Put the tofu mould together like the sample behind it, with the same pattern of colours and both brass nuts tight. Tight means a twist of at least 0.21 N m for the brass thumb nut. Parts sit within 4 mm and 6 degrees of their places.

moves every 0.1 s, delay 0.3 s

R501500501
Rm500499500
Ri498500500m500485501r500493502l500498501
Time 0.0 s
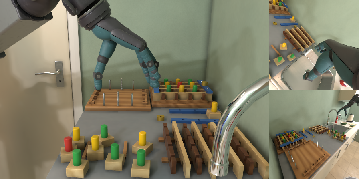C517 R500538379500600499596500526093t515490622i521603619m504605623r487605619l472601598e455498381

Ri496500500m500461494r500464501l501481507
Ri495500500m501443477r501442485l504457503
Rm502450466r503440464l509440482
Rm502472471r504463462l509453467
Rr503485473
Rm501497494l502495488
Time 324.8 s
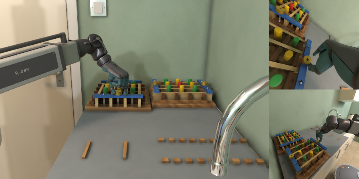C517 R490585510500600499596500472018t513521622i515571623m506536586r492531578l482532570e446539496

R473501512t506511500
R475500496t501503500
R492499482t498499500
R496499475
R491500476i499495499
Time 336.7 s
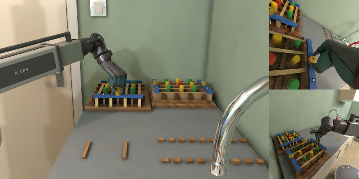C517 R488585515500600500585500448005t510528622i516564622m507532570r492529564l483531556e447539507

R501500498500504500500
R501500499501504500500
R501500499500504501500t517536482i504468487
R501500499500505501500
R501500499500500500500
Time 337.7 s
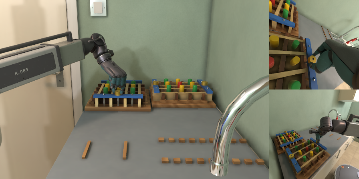C517 R488585515501600500582499443005t512528622i515564622m507532570r492529564l483531556e447539508

R501500499500498500500t506512497i501490498
R501500499500498500500t500499500i501500500r500500501
R501499499500498500500i501500500r500500501
R501493500t500499500i500501500r500500499
R501484500r500500499
R501472500t500498500i499502500
R500462499t501494499i499506500m500500503r500500503l500500502
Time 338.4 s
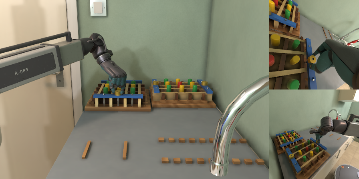C517 R488585515501600500584499446008t512526622i516566623m507532570r493529565l483531557e447539507

R498456499t502492499i500511500m500499507r499500503l500499506
R493455499t502493500i500511500m500502508r499501509l500500506
R483460500500501500500i500507500m500501506r499501506l500501509
R473468500500502500500t501498500i500502500m499504509
R468482499500503500500t501500500i500499500m499503508r500501503
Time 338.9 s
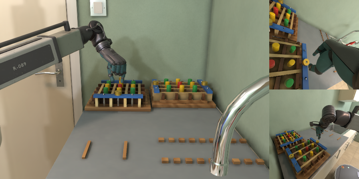C517 R487569515501600500584499446017t513521622i515572623m507532573r492529567l483531559e446526508

R470495499500503501500m500501503r500501503
R478504499500502501500m500501503r500501503l500501502
R488506500500501501500l500501502
R496504499l500501503
hold
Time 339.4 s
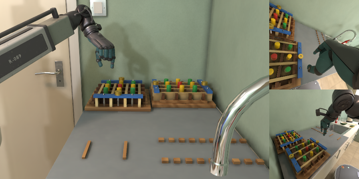C517 R475556515502600500583499444025t515517622i515579623m506536585r492530575l482531567e436515508

hold
R501500500
hold
hold
hold
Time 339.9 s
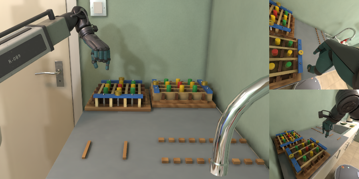C517 R470557515501600500582499442025t515517622i515578623m506536586r492531578l482532570e433516508

hold
hold
hold
hold
hold
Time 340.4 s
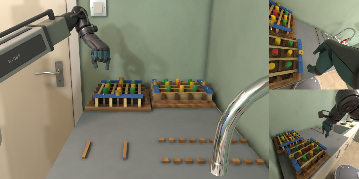C517 R470557516501600500582499442025t515517622i515578623m506536586r492531578l482532570e433516508

done
